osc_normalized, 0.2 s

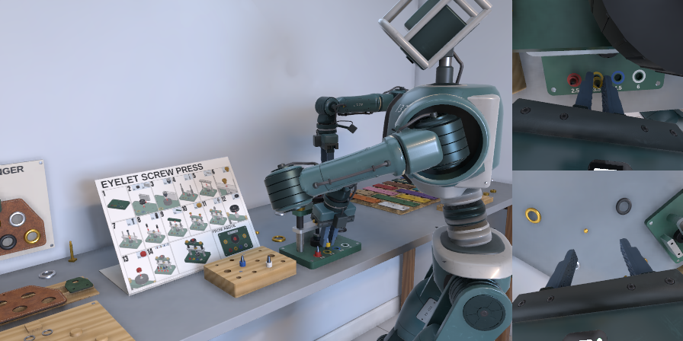R 351 -341 194, -1 -1 -100, -38 92 0, 67. L 306 -37 53, 21 -24 -95, -76 -64 0, 15. Base. Camera 134 1192 540, 28 -93 -22, -96 -29 -3

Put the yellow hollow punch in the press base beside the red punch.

[0.000, 0.000, 0.000, 0.000, 0.000, 0.000, -0.22, 0.003, -0.005, -0.034, 0.000, 0.000, 0.000, 1.00, 0.000, 0.000, 0.000]
